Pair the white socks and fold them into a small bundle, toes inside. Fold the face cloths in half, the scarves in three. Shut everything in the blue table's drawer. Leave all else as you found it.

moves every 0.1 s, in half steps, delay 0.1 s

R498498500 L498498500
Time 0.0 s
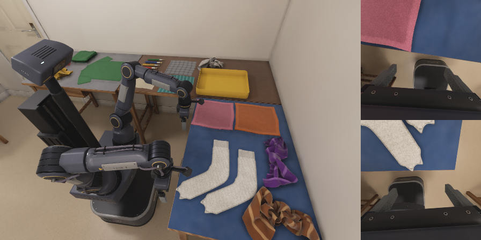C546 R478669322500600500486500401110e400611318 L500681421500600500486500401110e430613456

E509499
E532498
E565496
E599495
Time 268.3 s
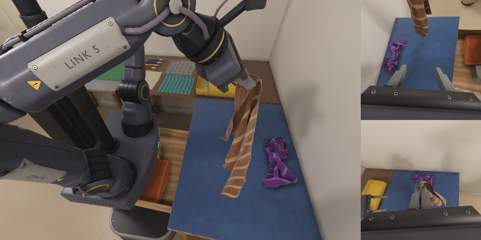C546 R534550326571568519507520402002e425534283 L535607397521581446406533512065e449540451

R496476501499500496500 L496472499504522475500e474492490
R496478503499500496500 L495472497504522473500
R496478503 L493474497504522473500
R496478503499500496500 L494472499504522473500
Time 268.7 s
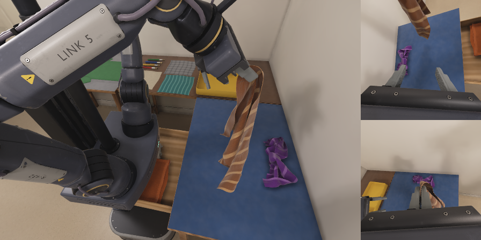C546 R534546326572567519507520402002e426534283 L534602397528579445417549528068e444541453

R498478502 L493472497504520473500
R498478502499500496500 L493472495506520473500
R498480500499500496500 L493474495506522473500
R496480501499500496500 L495474495504522473503
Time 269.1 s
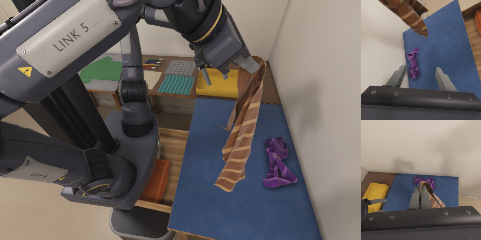C546 R534541327574565519508520402002e426534284 L533596396534575443434562542068e442546461

R496480501 L495474493504522473500e492522527
R498480500499500496500 L495474493504522473500e493520523
R498482500 L495476493504522473500
R496482501499500496500 L493478493504520475500
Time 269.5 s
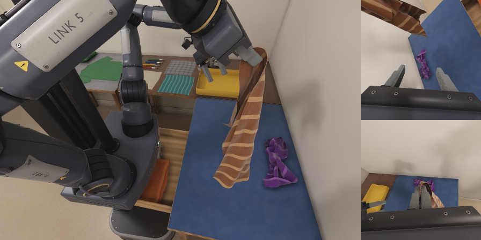C546 R534538327575563519508519402002e427534284 L533591395539569439455572553071e441551467

L495486495504512485500
hold
R498498498 L498498498
hold
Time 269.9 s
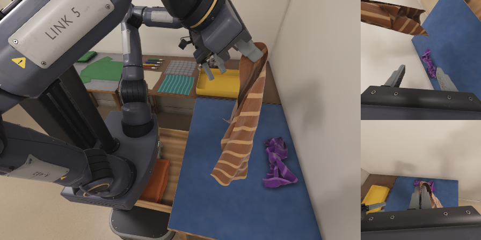C546 R534536327576563518508519402002e427534284 L532589394540568439462573557071e441553469

hold
R498492500 L495490497500510488500
R498486500500500498500 L495482493503518477500
R496482503499500496500 L493478491504522473500
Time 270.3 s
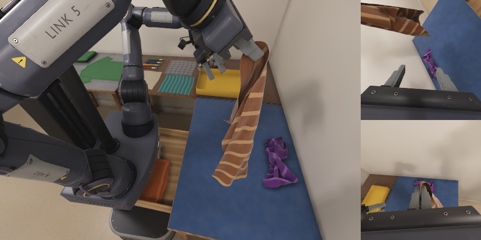C546 R534535327576562518508519402002e427534284 L532588394541565436472576559071e441555471

R496484501499500496500 L493478491506522473500
R496484499499500496500 L494478489506522473500e507522519
R498486498499500496500 L494480489504522473500e507520517
R498486500499500496500 L494482489504522473500
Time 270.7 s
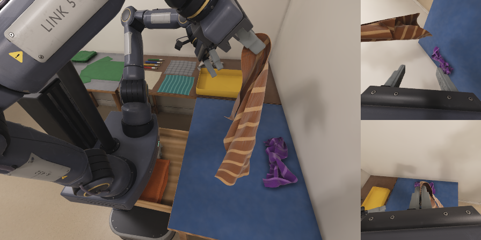C546 R534532327577561518509518402002e428534284 L531584392543560432497576565071e442560475

R498486500499500496500 L493482491504522473500
R498486500 L492482489504522473500
R498486500499500496500 L494482489504522473503
R498488500 L494484487504522473500
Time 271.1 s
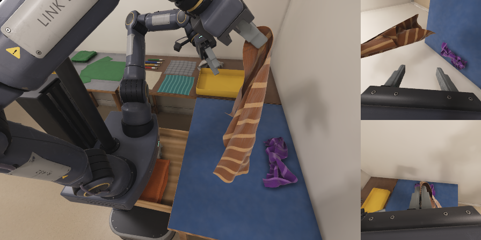C546 R534529328579559518509518402002e428533285 L530580390543553427522572566071e446566480

R496488499499500496500 L494484487504520473500
R496488499 L492486487506522473500
R496490501499500496500 L492486487506522475500e539544521
R498492500 L492488487504522475500e550556523
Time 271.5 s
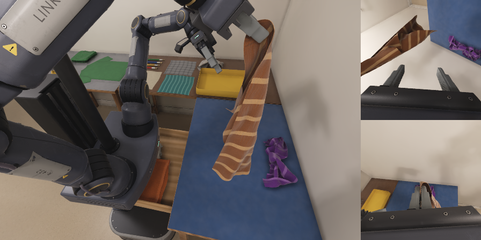C546 R534527328580557518509517402002e428533285 L529577387541548423545563563074e452573484

R498492500499498496500 L494488487504522473500e551556519
R498490498499498496500 L494488487504520473500e544546512
R498492498499500496500 L492488485504522473500e546544508
R498492498 L492490485504522473500e553550504
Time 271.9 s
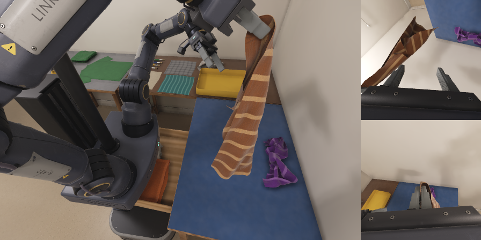C546 R534526328581555518510516402002e428533285 L528575384537543418566550556074e462584487

R496494501499500496500 L492492487504522473503e559554500
R496494499 L492492487504520473500e558552496
R496494499499500496500 L492492485504520475500e553544492
R498494498 L492494485505520477500e557548488
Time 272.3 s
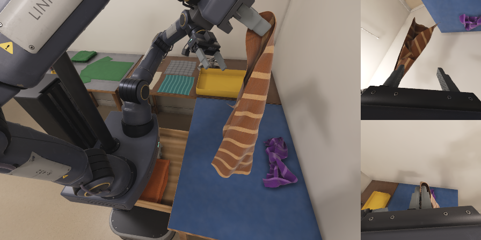C546 R534525328583554518511516402002e427533284 L527574382532540414582535546077e473594486

R498496498499500496500 L492496487505520477500e572562477
L494496489505516479500e580568468
L494498489504514483500e579568460
L495498491502510486500e567554458
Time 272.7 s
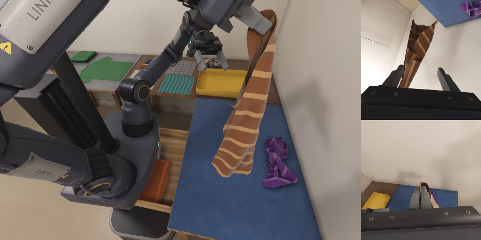C546 R535524328583552517511515402002e427534284 L527573380527538411591521536077e489608480

R496496499500500498500 L495498493502508488500e559548459
L495498495503506492500e543534465
L497500494501506496500e534528471
hold
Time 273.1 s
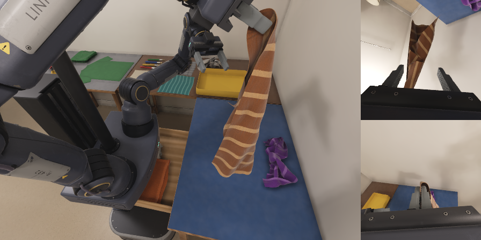C546 R534524328584552517511515402002e427533284 L526573378525537411594514532077e498616473

L498498498
hold
hold
L498498498500500498500
hold
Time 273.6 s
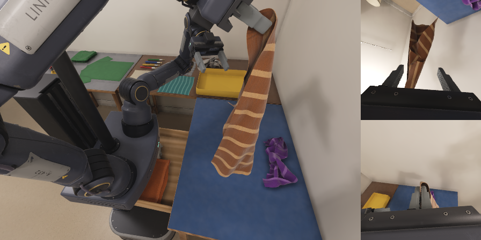C546 R534524328584552517511515402002e427534284 L526573378524537410594514531077e499616472

R499502496
R505506491498500502500
R512512484497500505500
R519518479495500507500
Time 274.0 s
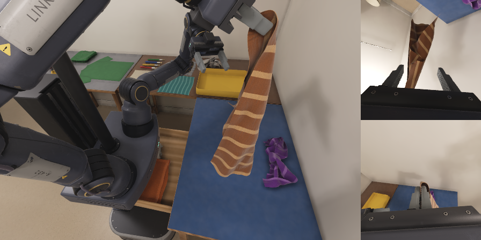C546 R536525327583553517511515402002e428533284 L526573378524537410594513531077e499616472

R526526472491498509500
R532534467490498512500
R533538463490500512500
R531542463488500512500
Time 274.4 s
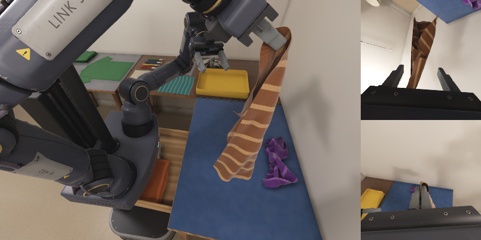C546 R542531321579560514511509401002e432533286 L526573378524537410594513531077e499616472

R529546465488500512500
R525548466488500514500
R523552466490500516500
R522552469494504517500
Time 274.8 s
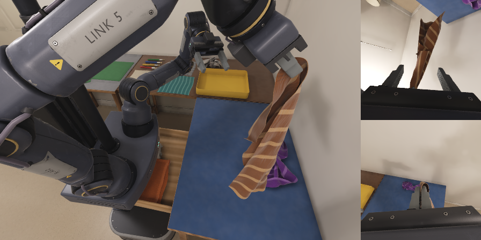C546 R548541314573568509510502401002e438533288 L526573378524537410594513531077e499616472

R518556471496506517500
R516556473499506518500
R514558474499508518500
R513560476498508516500
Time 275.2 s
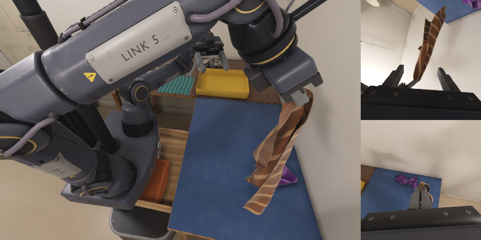C546 R553553308563577505506501400002e444534289 L526573378524537410594513531077e499616472

R509556478498506514500e522502511
R505546481500504512500
R502538488499504510500
R501530490499504508500
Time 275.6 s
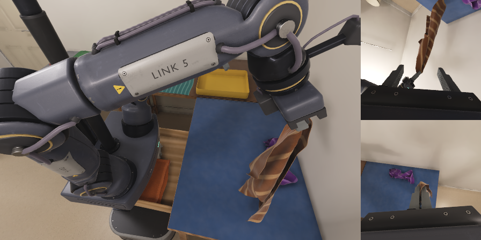C546 R555564304555583502502501400002e448534290 L526573378524537410594513531077e499616472

R497518494
hold
R496498499500500500500
hold
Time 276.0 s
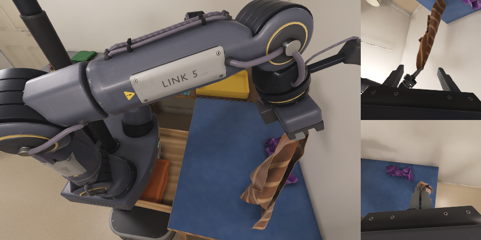C546 R555568303553585501501500400002e449535290 L526573378524537410594513531077e499616472

hold
hold
hold
hold
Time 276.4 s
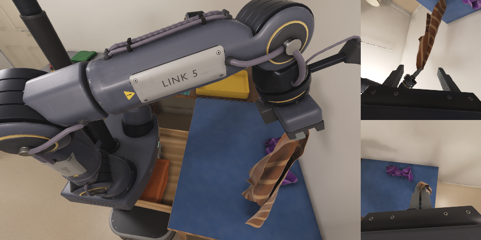C546 R555568303553585501501500400002e449535290 L526573378524537410594513531077e499616472

hold
hold
hold
hold
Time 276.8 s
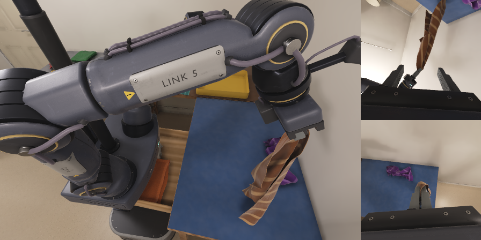C546 R555568303553585501501500400002e449535290 L526573378524537410594513531077e499616472

hold
hold
hold
hold
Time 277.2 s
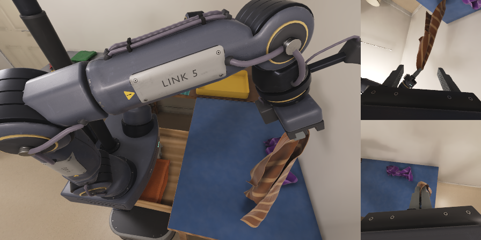C546 R555568303553585501501500400002e449535290 L526573378524537410594513531077e499616472

hold
hold
hold
hold
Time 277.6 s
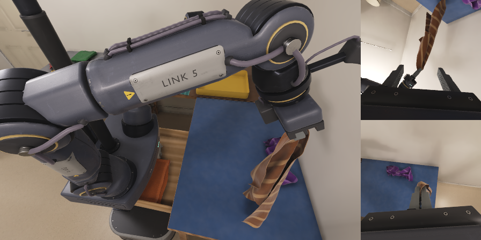C546 R555568303553585501501500400002e449535290 L526573378524537410594513531077e499616472

hold
hold
hold
hold
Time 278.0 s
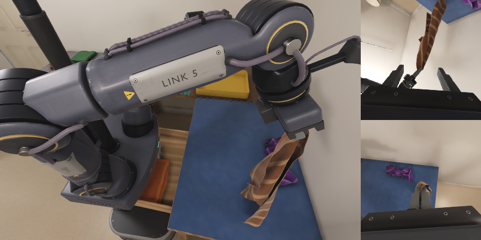C546 R555568303553585501501500400002e449535290 L526573378524537410594513531077e499616472

hold
hold
hold
hold
